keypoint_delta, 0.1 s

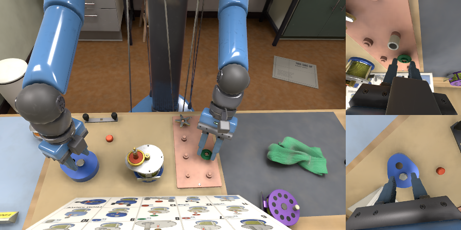R -229 541 264, 0 100 0, 39 0 92, 38. L 124 563 302, -18 88 -44, 92 0 -38, 30. Base. Camera 600, 4 79 61, 100 -4 0

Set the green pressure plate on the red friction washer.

R500500500 L500500500486500506514500494 B500500500
